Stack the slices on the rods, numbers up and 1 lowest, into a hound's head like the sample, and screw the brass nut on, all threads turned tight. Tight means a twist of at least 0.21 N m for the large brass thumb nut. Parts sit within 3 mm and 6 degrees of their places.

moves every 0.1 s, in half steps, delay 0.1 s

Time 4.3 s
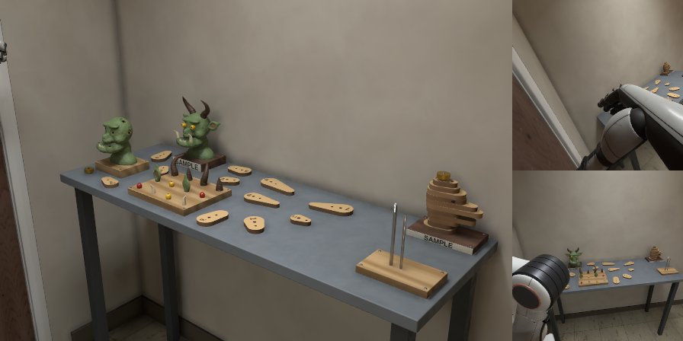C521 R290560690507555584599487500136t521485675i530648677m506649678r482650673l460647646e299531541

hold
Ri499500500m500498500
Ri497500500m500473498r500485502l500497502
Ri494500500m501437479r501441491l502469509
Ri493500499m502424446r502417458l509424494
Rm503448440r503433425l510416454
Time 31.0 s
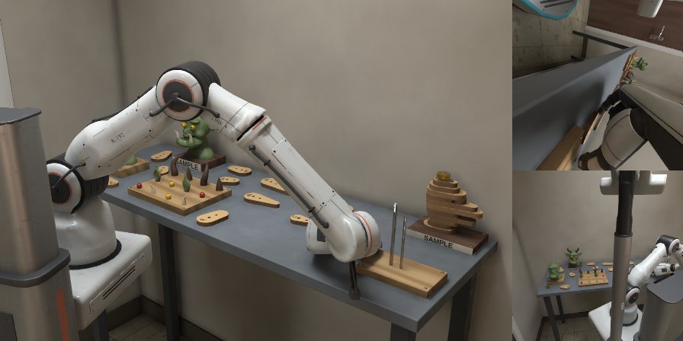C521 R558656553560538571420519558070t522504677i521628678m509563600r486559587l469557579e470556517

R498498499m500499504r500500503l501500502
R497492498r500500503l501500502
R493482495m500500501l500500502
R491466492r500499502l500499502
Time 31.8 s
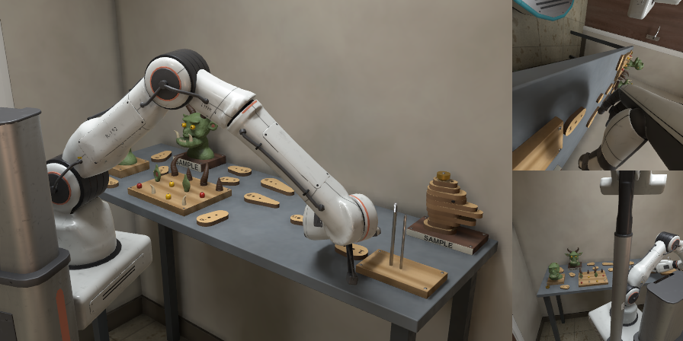C521 R556644549560538570421519558069t522504677i521628678m509561605r486558593l469556584e465551517

R495454497
R498472499
hold
hold
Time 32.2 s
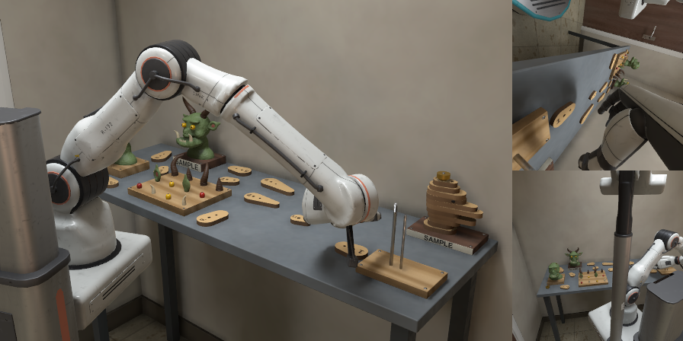C521 R555636548560538570420519558069t522504677i521628678m509561605r486557594l470555584e461547518

hold
hold
hold
R493496510494492505500t500504500i500495500
R488494521488482511500t500510500i500490500
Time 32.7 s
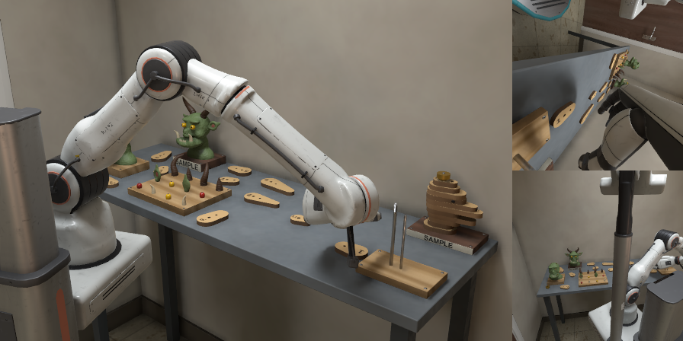C521 R555636548559539571420518557069t522504677i521628678m509561605r486557594l470555584e461547518

R484494530481474516500t500510500i500489500
R479498534474470521500t500510500i500489500
R477500533465468522500t500509500i500496500
R477502530461470522500t500508500i500495500
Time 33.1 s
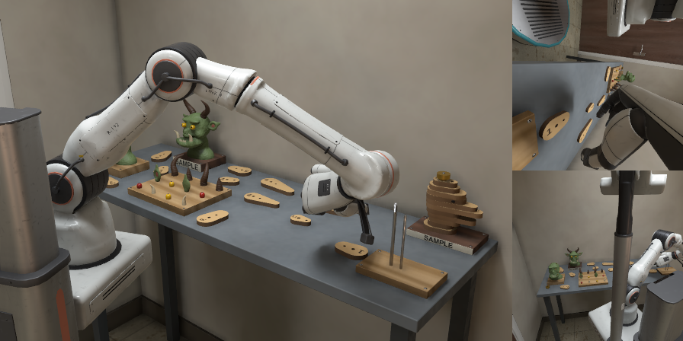C521 R549637555535561571407514533048t522518677i522614678m509561605r486557594l470555584e466549525

R480504522457472519500t500502500i500496500
R483506517454472517500t500498500i500499500
R488506514452472513500t500503499i500496499m500500499r500500499l500500499
R492506512451474507500t500502500i500499500m500500501r499500500l501500500
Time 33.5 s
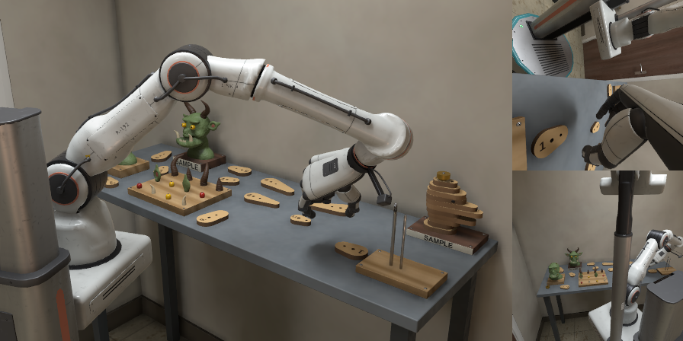C521 R545639558513584552401510510044t522521677i522610678m509561605r486557593l470555584e470552534

R496504509450474502500t500503500i500497500m500501500
R498502506451474500500t499500500i500501500m500500501r500500501l500500501
R504500505451472497500
R508500506453468494500
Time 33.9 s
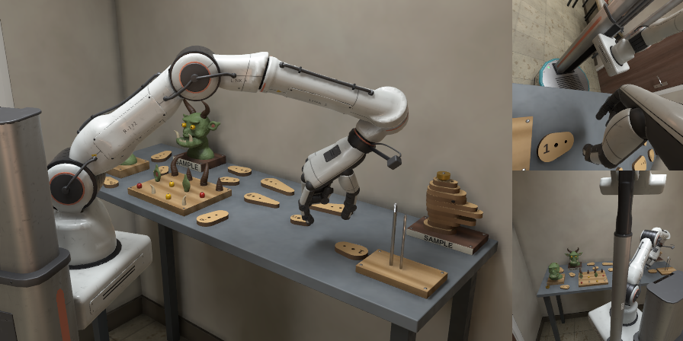C521 R544641558506597525401509490041t521523677i522609678m509562605r486557594l470555585e471553543

R514498507457464492500
R517496507460462492500
R520494509462460491500
R522494510467456492500
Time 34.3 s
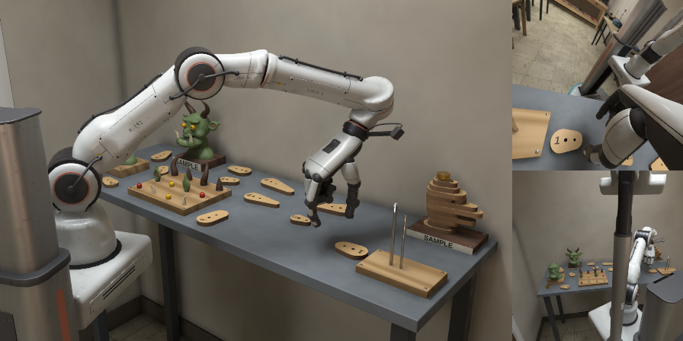C521 R548640558510599493410506457041t521523677i522610678m509562606r486557594l469555585e471555557

R522498510475454495500
R522504508482454497500
R516506501492464502500
R508506498498476503500
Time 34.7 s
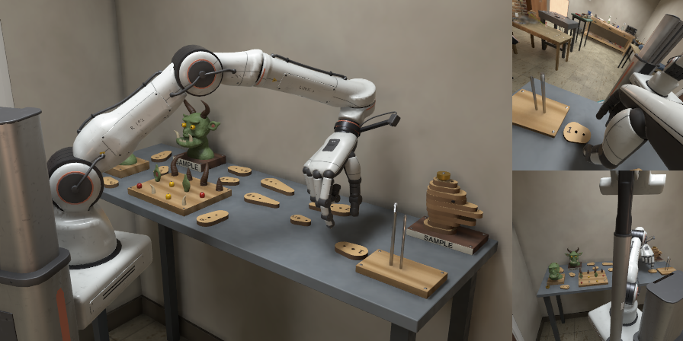C521 R554641559516598484428500430041t521523677i522610678m509562606r486557594l469555585e469555563

R502504497501488503500
hold
R498498499501500498500
hold
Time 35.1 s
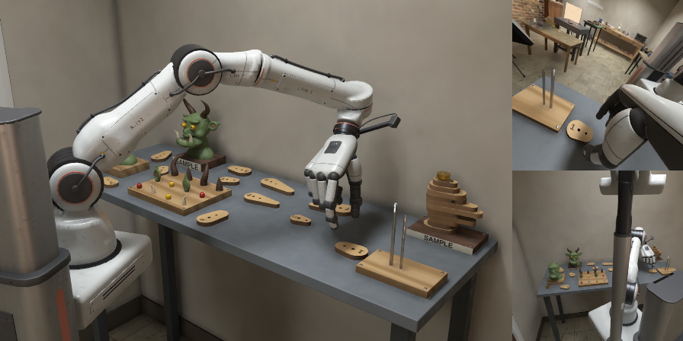C521 R554642559515598486432500427041t521523677i522610678m509562606r486557594l469555585e469555563

hold
R506508485499498502500
R516522470498498503500
R521540459
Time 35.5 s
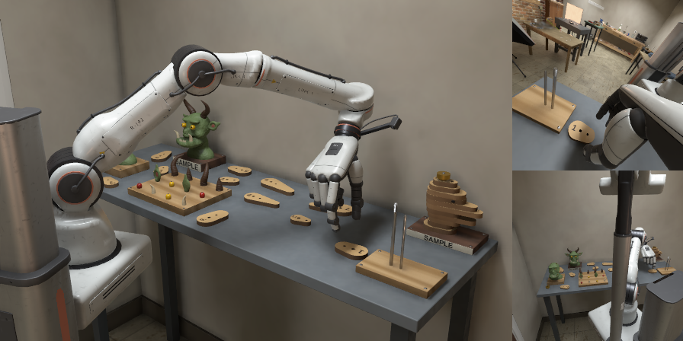C521 R556644555514598485433498426041t521523677i522610678m509562606r486557594l469555585e471557562

R520548460
R512546472
R506536487501498498500
R501524496
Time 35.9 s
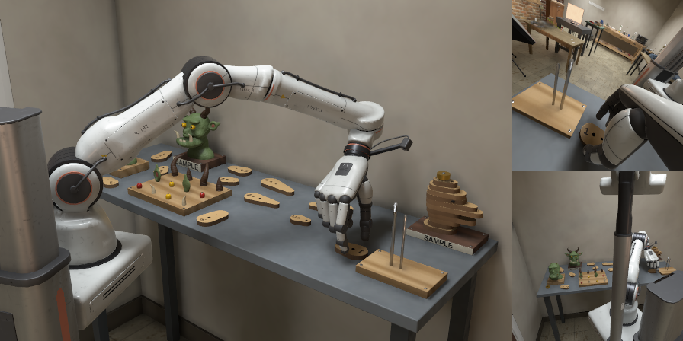C521 R560654549514598485433498426041t521523677i522610678m509562606r486557594l469555585e474561560

R499516497
R498510499
R497506501
R496504499
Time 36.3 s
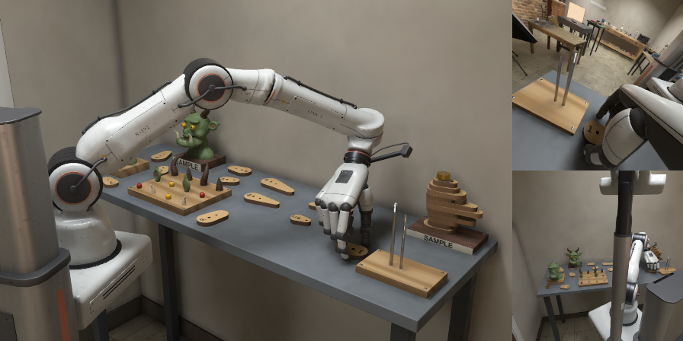C521 R560657549514598485433499425041t521523676i522610678m509562606r486557594l469555585e475562560

hold
Rt500499500
hold
Rt500503500i500498500
R497502501t500509500i500492500
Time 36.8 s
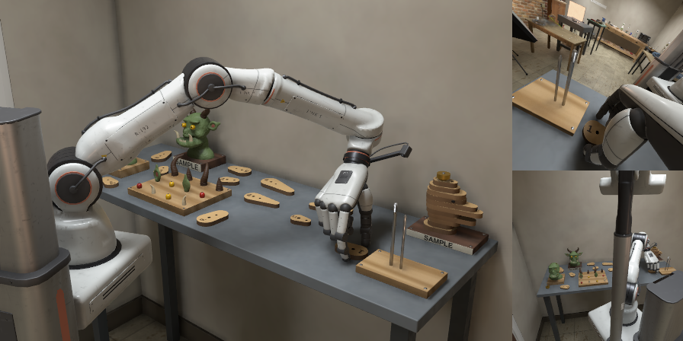C521 R560657549515598486433499425041t521523676i522610678m509562606r486557594l469555585e475562560

R497500501t500513500i500489500
Rt500512500i500489500
Rt500506500
Rt500502499i500497499m500500499r500500499l501500499
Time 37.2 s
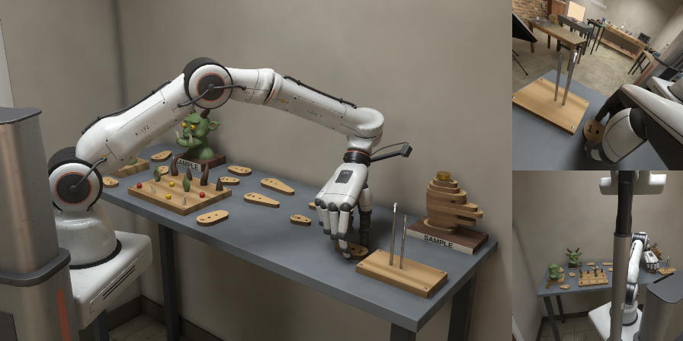C521 R560657549515598486433499425030t521530677i521601678m509561605r486557594l470555585e475562560

Rt500505499i500495499m500500496r500500496l501501496
Rm500499495
Rt500508499i501493499m500500495r500500496l501501496
Rm500500495r500500496l501501497
R494498498500492500500m500500496r500500496l501501497
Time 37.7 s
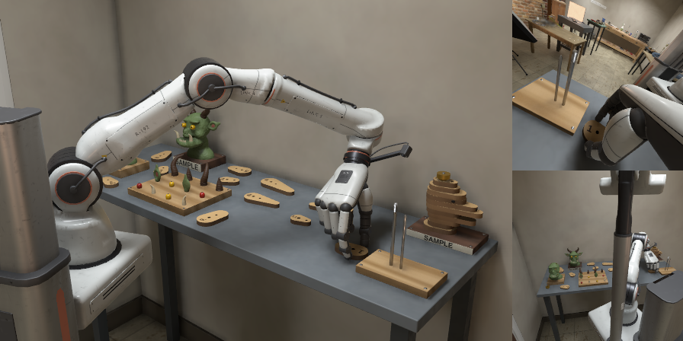C521 R560657549515598486433499425030t521530677i521601678m509561599r486557589l470557580e475562560

R490494498500482500500m500500496r500501496l500501497
R486492500500468500500m500500496r500501496l500501497
R483494500501454498500
R480496501501448498500m500501497r499501497l500501498
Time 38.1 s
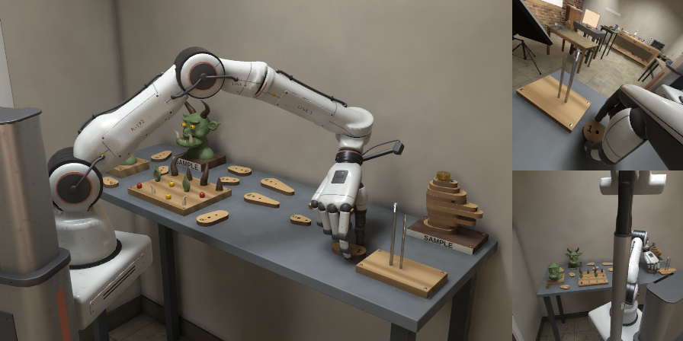C521 R558657549518598490453500412029t521530677i522601678m509561593r486558584l470558576e467552560

R480496501501446498500
R480496501500442500500m500502499r499502498
R480496501500444500500
R481496499500446500500
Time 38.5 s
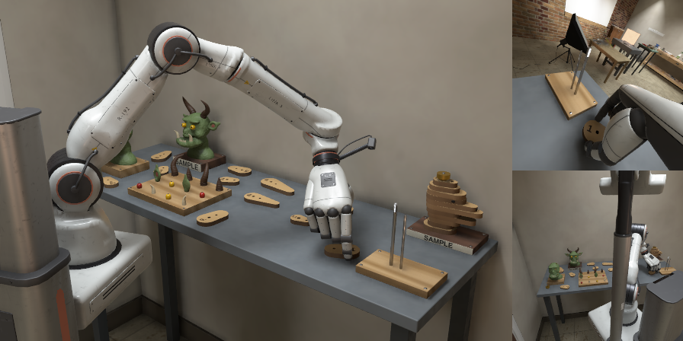C521 R554657550521598499494500400030t521530677i522601678m509563592r485560582l469559574e455540557

R481496499500444500500
R483496500500444500500
R483496500500444500500
R483498500501446498500
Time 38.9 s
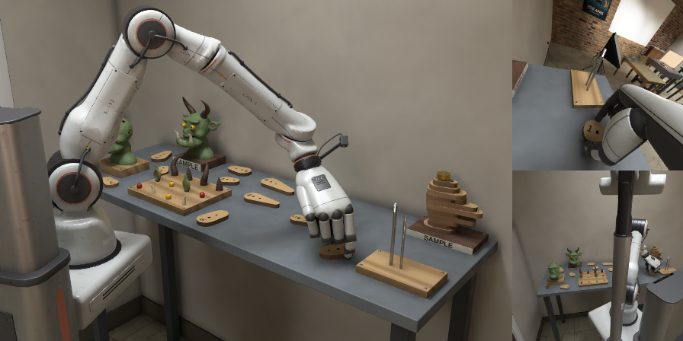C521 R551657551519598507536500407030t521530677i522601678m509563592r485560581l469559574e444532552

R483498500501444498500
R484496501501446498500
R484496501501446498500
R484498501501446498500
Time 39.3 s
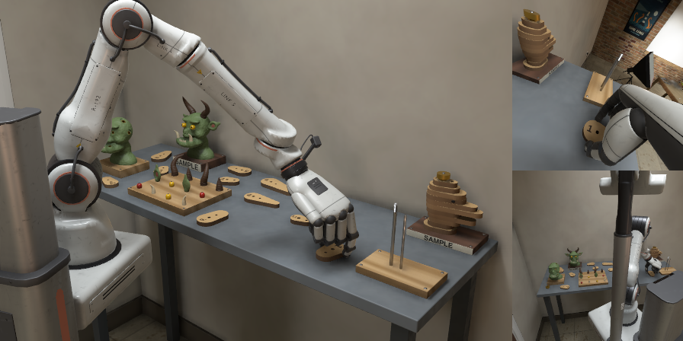C521 R548657552515598514567500426030t521530677i522601678m509563592r485560581l469559574e437528548

R486498500500450500500
R490500500500464500500
R496502499501478498500
R498502499
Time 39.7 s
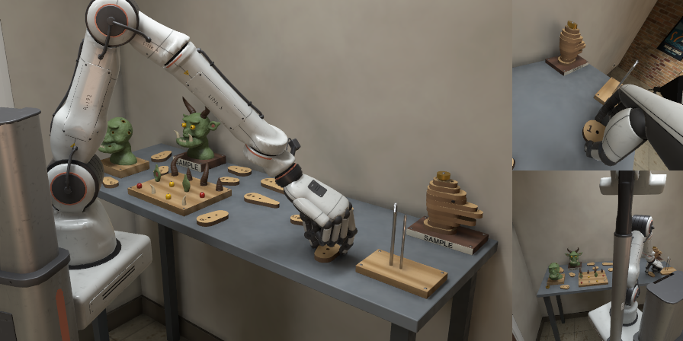C521 R545657552510598518588500452030t521530677i522601678m509563592r485560581l469559574e432525544

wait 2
Rt500505499i500495499
R500500500t500502500i500498500
Rt500499500i500501500
R500498500t500499500i500501500
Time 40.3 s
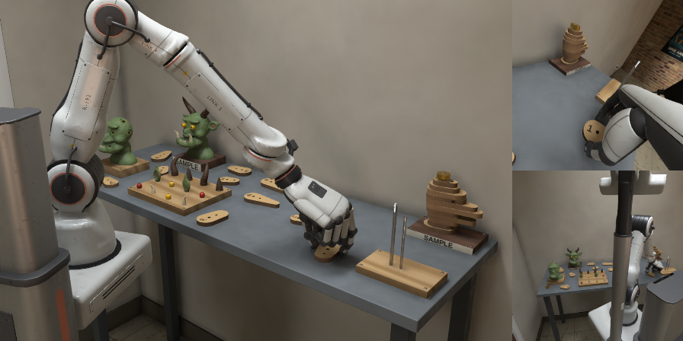C521 R545657552510598519589500454031t521530677i521602678m509563592r485560581l469559574e431525543

R500490500t500498500i500502500
R500478500500500500500t500497500i500502500
R500464500t500495500i500506500m500499502r500499502l500499502
R500452500502500501500t500490500i500511500m500499507l501497504
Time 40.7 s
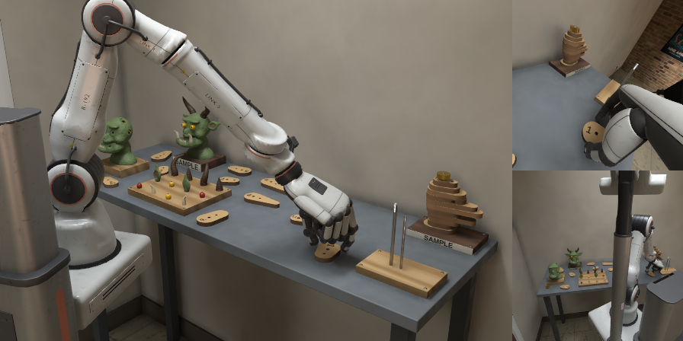C521 R545653552510598519589500454037t521526677i521606678m509563592r485559582l469559575e429524543

R498444503502502501500t500486500i500514500m500499510r501496505l500499504
R498440503503506499500t500485500i500515500m500500508r500499508l501497505
R496458502508516496500m500500506l501498504
R494480501514526490500r500501505l501498504
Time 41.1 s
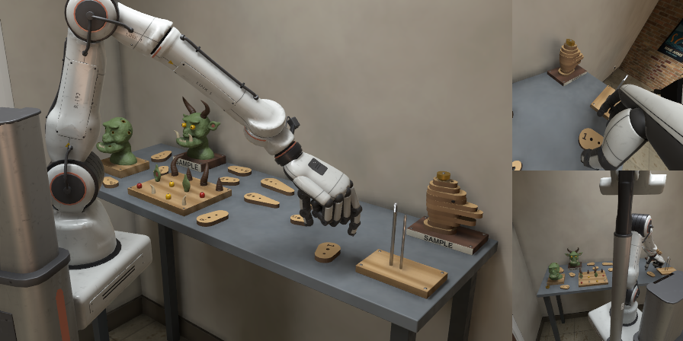C521 R545641552513597521586500448062t521510677i521623678m509562603r486557590l469555581e421522542

R494494501515532489500m500500502r500500503l501500503
R494494501514532490500
R495492504511536491500m500500501r500500501
R494492505507542493500l500501501
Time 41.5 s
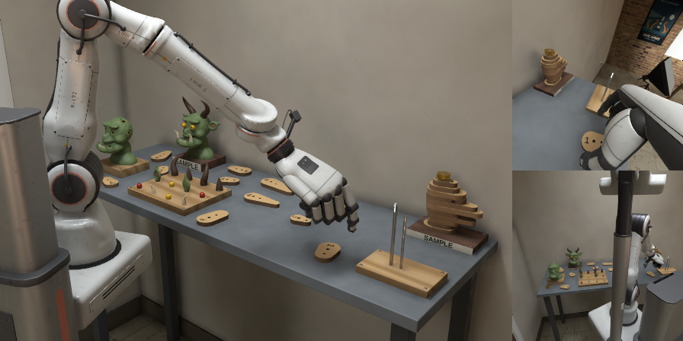C521 R545640553524593527572501431064t521508677i521624678m509562605r486557593l470555584e419522543

R496492509503548495500
R496492512498552499500
R497496515498554503500
R499498516498556503500
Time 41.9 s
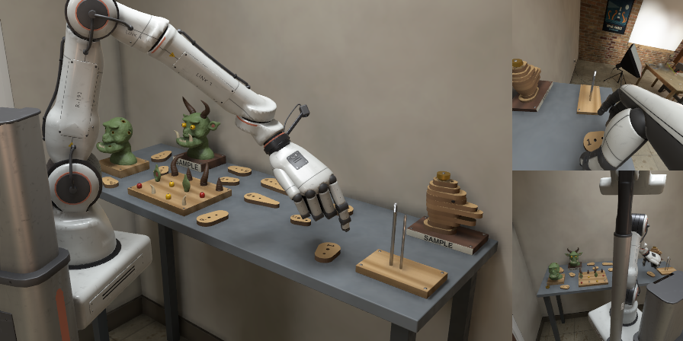C521 R545638554537592515538501407064t521508677i521624678m509562606r486557593l470556585e423523547

R499502516498556503500
R500506517499554504500
R503510514500554507500
R505510511499552512500
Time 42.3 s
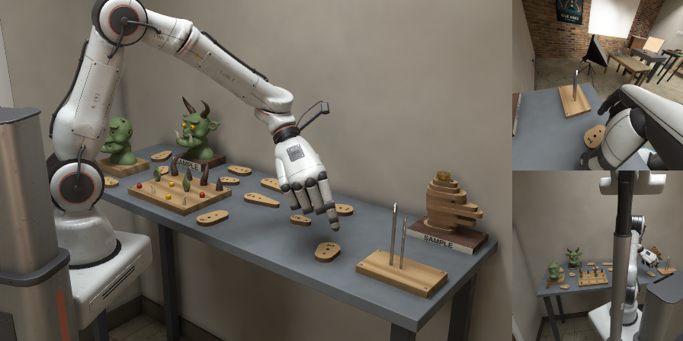C521 R545638557538593499496500400064t521508677i521624678m509562606r486557593l470556585e436528555

R507510507502550521500
R508512506508546527500
R510516502509540528500
R512518501510534524500
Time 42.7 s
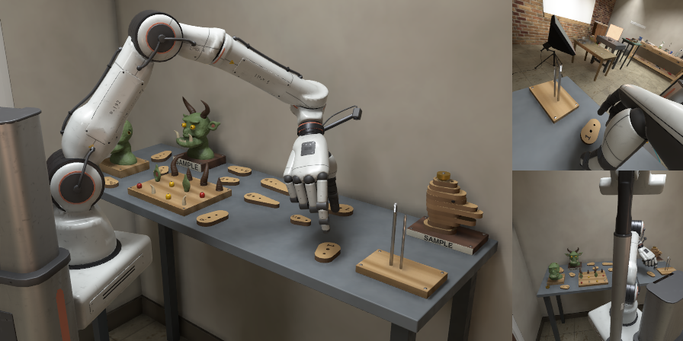C521 R546641557519598492462500408064t521508677i521624678m509562606r486557593l470556585e453539560

R510522500509520516500
R508524496
R502514497
hold
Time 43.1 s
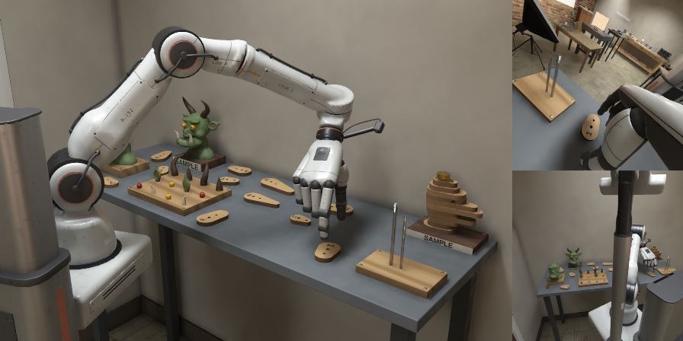C521 R547646557512599494453500411064t521508677i521624678m509562606r486557593l470556585e460545561

R498498499
hold
hold
hold
R489506488497500501500
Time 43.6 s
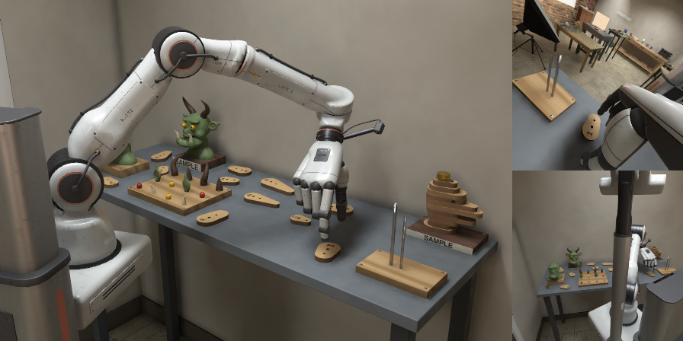C521 R548646557512599494454500411064t521508677i521624678m509562606r486557593l470556585e460545561

R481518475
R477530467
R476536469
R483532479498500499500
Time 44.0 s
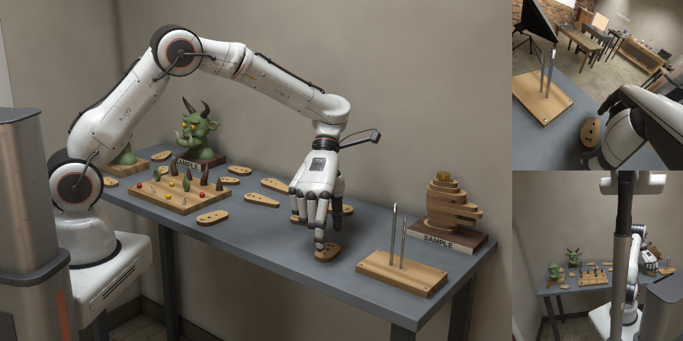C521 R544651552511599493454499411064t521508677i521624678m509562606r486557593l470556585e459544559

R491526489
R495520497
R497514498
R498508499
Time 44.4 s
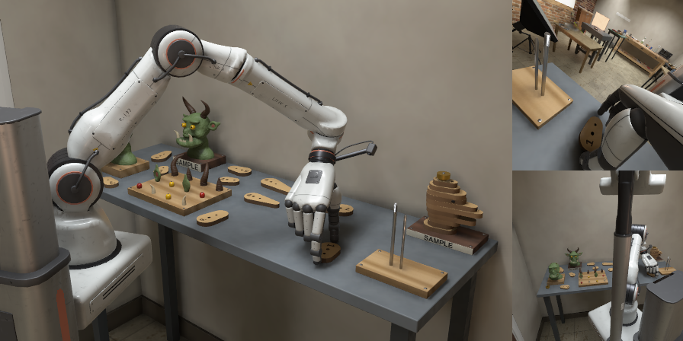C521 R543657549512599492454499411064t521508677i521624678m509562606r486557593l470556585e460544559

R497504501
R497504501
hold
hold
Rt500505500i500495500
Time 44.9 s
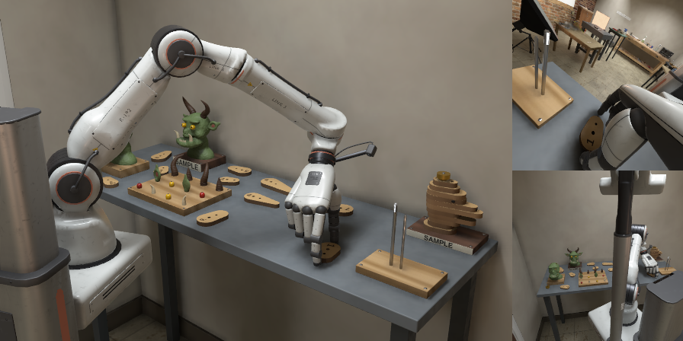C521 R543657549512599493454500411063t521509677i521624678m509562606r486557593l470556585e460544558

R498500499t500511500i500490500
Rt500512500i500489500
Rt500511500i500489500
Rt500501500i500499500
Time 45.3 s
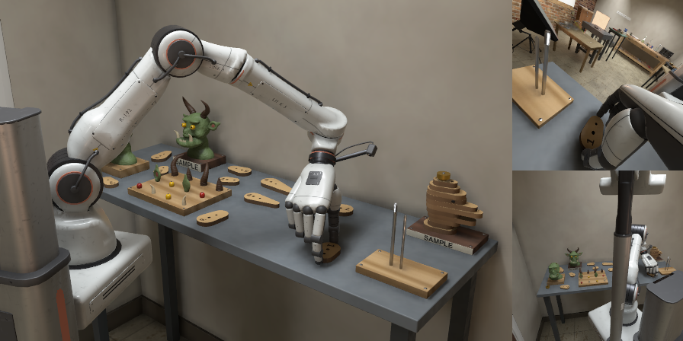C521 R543657549512599493454500411053t521514677i521615678m509562606r486557593l470556585e460544559

Rt501504500i501497500m500500497r500500498l501500498
Rt501506500i501496500m500499495r500500496l501500496
Rt501507500i501494500r500500496
R496498499m500500495r500500496l501501496
R496486499i500494499m500500495r500500496l501501496
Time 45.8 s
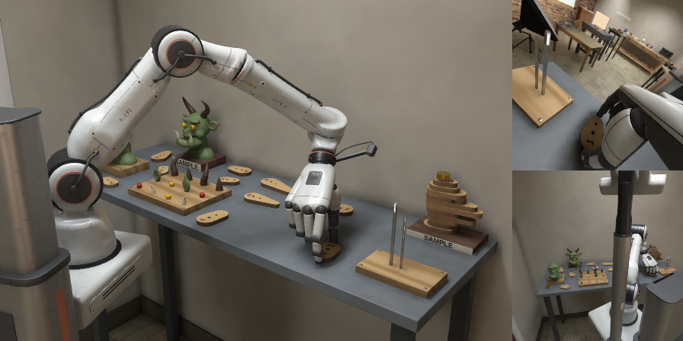C521 R543657549512599493454499411052t521514677i522615678m509561601r486557589l470556581e460544559

R498468499t500508499m500500496r500501496
R500450500499500497500m500500496r500501496l500501497
R500442500496496492500
R499436502489488478500t500506500m500501497r499501497l500501497
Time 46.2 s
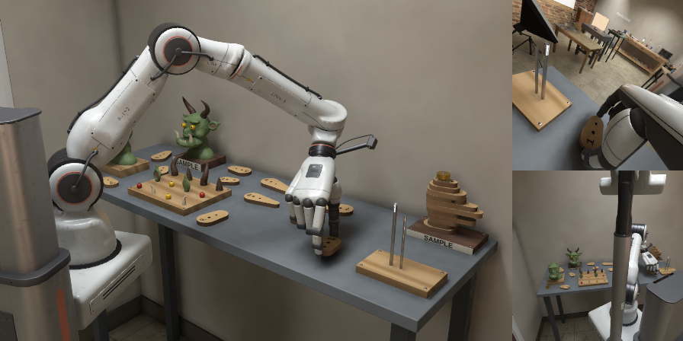C521 R543650549514599492454499411052t521516676i521615678m509562595r486558584l470557576e456540558

R498432503481482460500
R498436503481480450500
R499444502482478449500m500501499r500502499
R501448498484476450500
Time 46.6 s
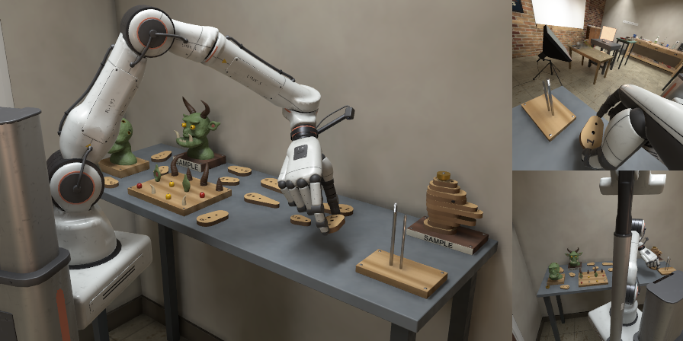C521 R545635549543589484466500406052t521515676i521615678m509563592r486558582l470558574e439530556

R505444496487474452500
R515430493493464464500
R526412491497454476500
R534402487501448488500
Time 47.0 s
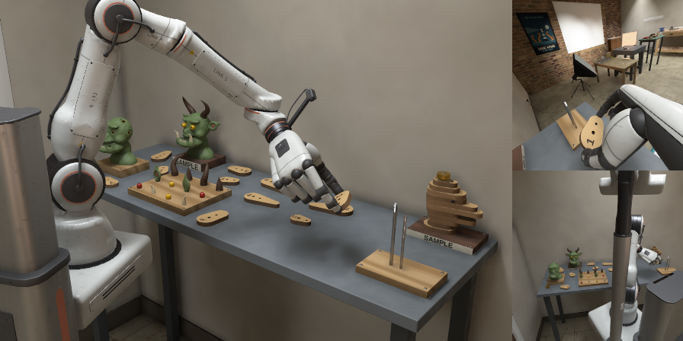C521 R549621549572570493491500400053t521515676i521615678m509563592r486560581l470558574e421523549

R542402485501446496500
R550408484500446500500
R559418485500448500500
R561438486499456502500
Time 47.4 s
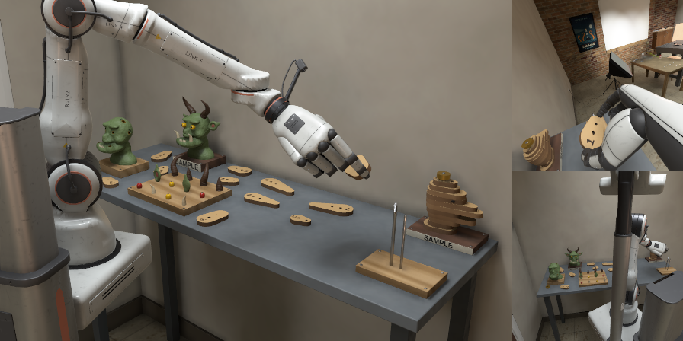C521 R558603548571568520526500404053t521515676i521615678m509563592r486560581l470558574e409521542

R561458486497464505500
R551478489494476508500
R542488492490484510500
R535498495488488514500
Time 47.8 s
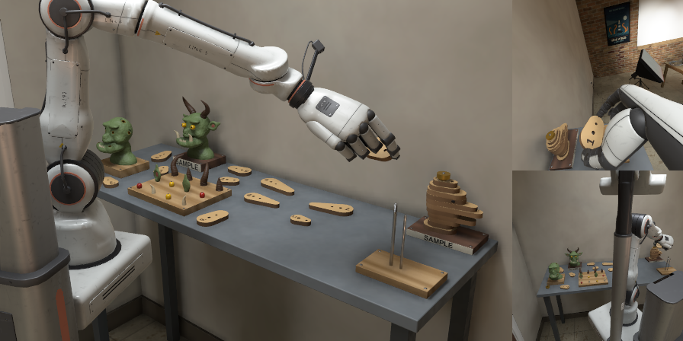C521 R570594546559572537553500415053t521515676i521615678m509563592r486560581l470558574e414521541

R536504498486486520500
R540510498480484525500
R546514500475482529500
R551524504472482534500
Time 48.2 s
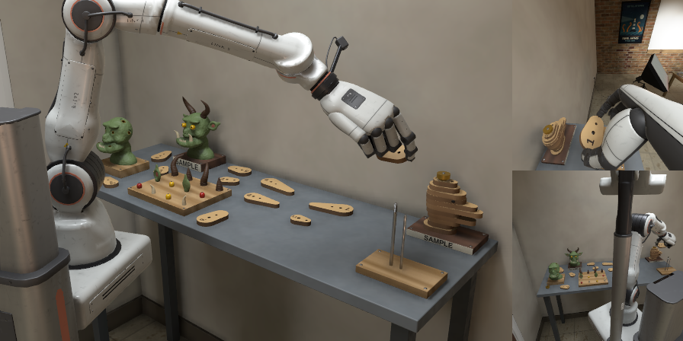C521 R577596545544583534561500421053t521515676i521615678m509563592r486560581l470558574e424523542

R553530505468482536500
R553536505468482532500
R548538504473484525500
R534534499484490513500
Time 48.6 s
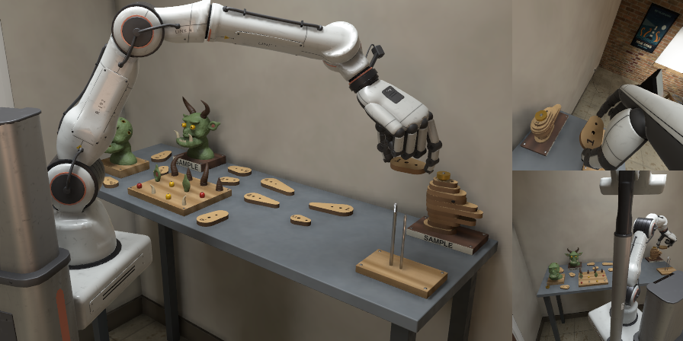C521 R587603545516597517571501430053t521515676i521615678m509563592r486560581l470558574e447532544

R523524499493496503500
R510510500
hold
hold
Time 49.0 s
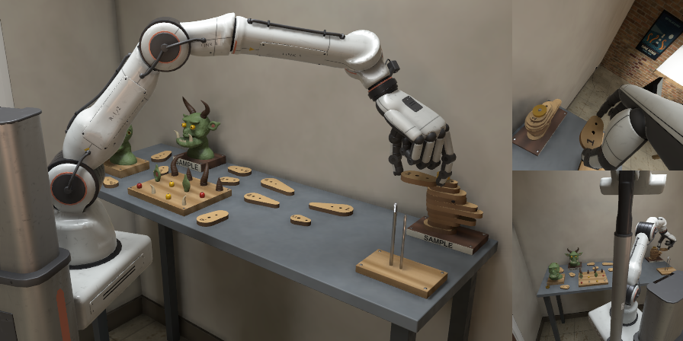C521 R593609545509599510574500433053t521515676i521615678m509563592r486560581l470558574e456538546

hold
R498498499 B499500500
B492503500
R498496499500500500500 B479509500
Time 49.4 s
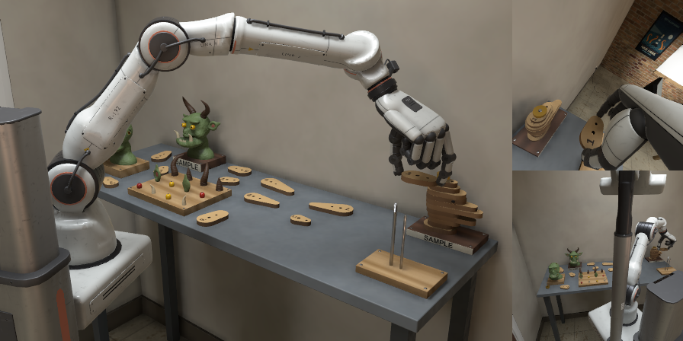C521 R593610545510599510574500433053t521515676i521615678m509563592r486560581l470558574e455538545

B465515500
R492494494 B455519500
R495498497 B450521500
B449522500
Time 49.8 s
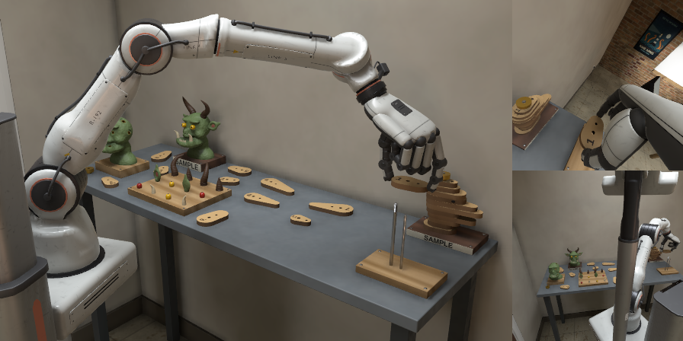C521 R583609534509599510574500433053t521515676i521615678m509563592r486560581l470558574e446538535

B453520500
B462516500
B473511500
B488505500
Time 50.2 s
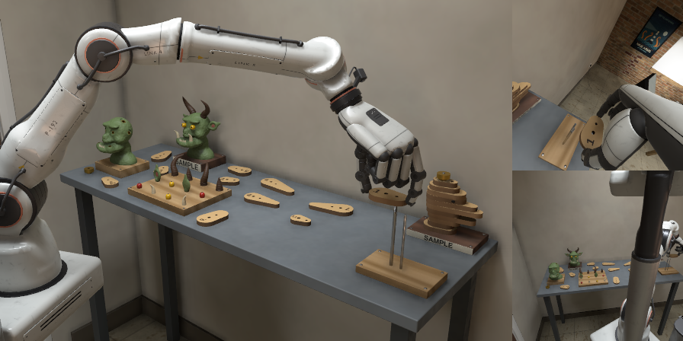C521 R568609517510599511574500433053t521515676i521615678m509563592r486560581l470558574e431538518

hold
hold
hold
hold
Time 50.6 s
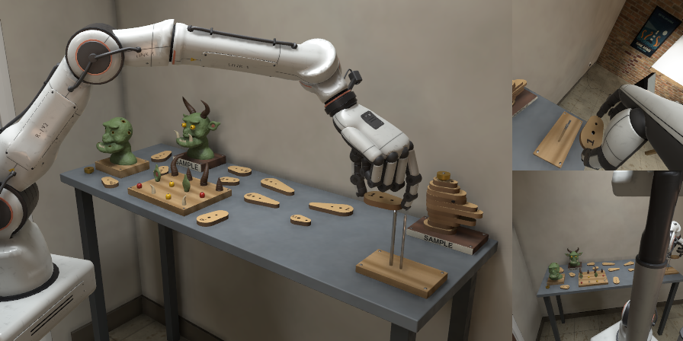C521 R566610515509599510574500433053t521515676i521615678m509563592r486560581l470558574e429538516

hold
hold
hold
R513498516
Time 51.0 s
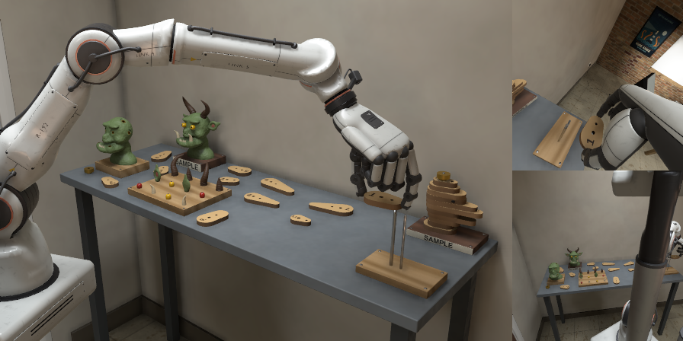C521 R566609515509599510574500433053t521515676i521615678m509563592r486560581l470558574e429538516

R529500532
R539508546
R540512547500498500500
R531512536
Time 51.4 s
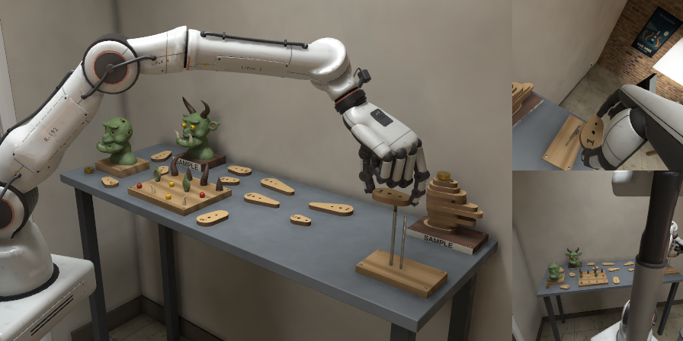C521 R573611522509599510574500433053t521515676i521615678m509563592r486560581l470558574e435543519

R520512521
R508510510
R502508504
R499504502
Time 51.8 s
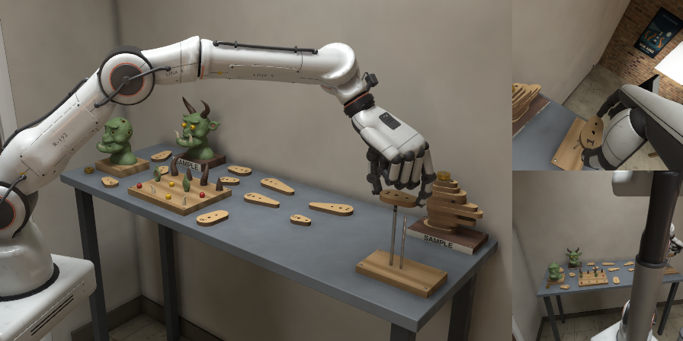C521 R577614527509599510575500434053t521515676i521615678m509563592r486560581l470558574e441550521

R498504499
R497504501
R496504499
hold
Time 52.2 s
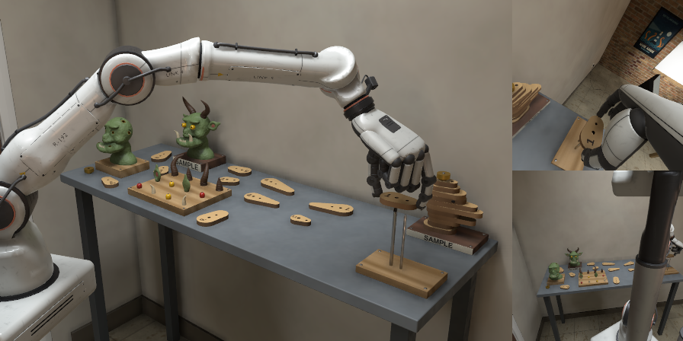C521 R577615527509599511575500434053t521515676i521615678m509563592r486560581l470558574e440549521

R498498499
hold
hold
R497506501
